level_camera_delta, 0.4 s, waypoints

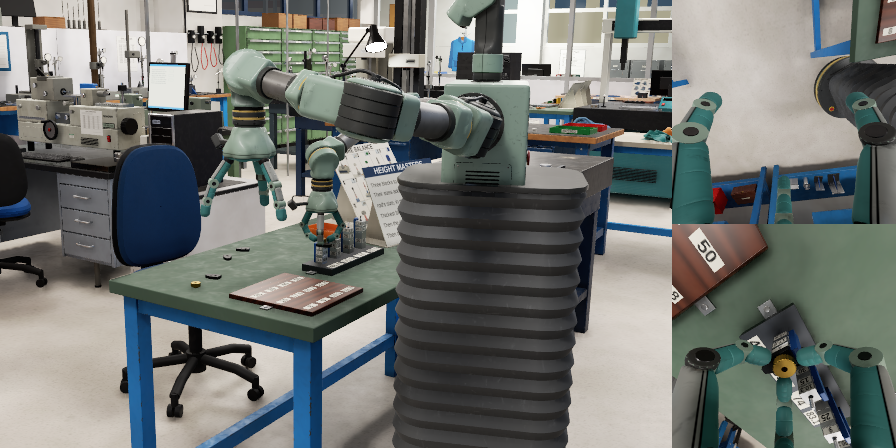R -35 516 2095, 0 100 0, 6 0 100, 31, tips 0 -24 133, 20 12 132, -20 12 133. L -154 278 1395, 0 100 0, 22 0 97, 142, tips 0 82 147, 71 -41 147, -71 -41 147. Base. Camera 582, 0 22 98, 100 -1 0

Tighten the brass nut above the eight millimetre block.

R500500501500377500499t500500500i500500500m500500499 L500500500 B500500500
